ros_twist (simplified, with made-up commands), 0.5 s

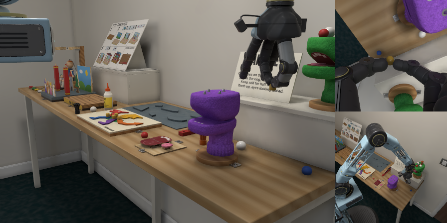R 663 -143 212, 2 5 -100, 22 97 6, 8, tips 0 -18 158, 30 116 164, 0 13 160, -30 116 164. Camera 186 -746 313, 32 92 -22, 94 -33 -1

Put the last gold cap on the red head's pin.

twist: {linear: {x: -0.104, y: 0.232, z: 0.046}, angular: {x: 0.00, y: 0.00, z: -0.53}}
gripper: {position: 0.000}
thumb: {thumb_x: 0.000, thumb_y: 0.000, thumb_z: 0.000}
index: {index_x: 0.000, index_y: 0.000, index_z: 0.000}
middle: {middle_x: 0.000, middle_y: 0.000, middle_z: 0.000}
ring: {ring_x: 0.000, ring_y: 0.000, ring_z: 0.000}
